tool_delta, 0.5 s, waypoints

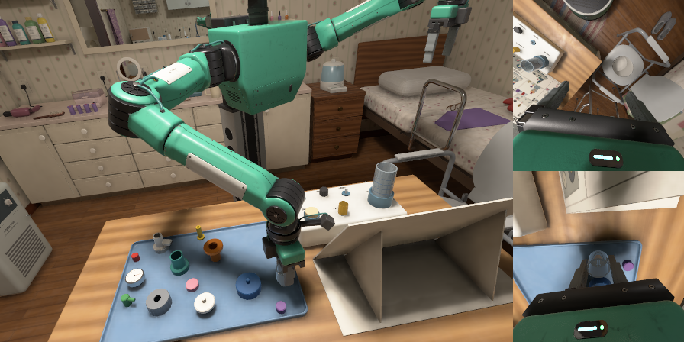R 26 535 404, -1 100 0, 27 0 -96, 39. L 506 165 823, 0 100 0, 78 0 62, 110. Base. Camera 579, -4 53 85, 100 8 0

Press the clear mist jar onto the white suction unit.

R506497474500501500488 L500500500500500500500 B500500500
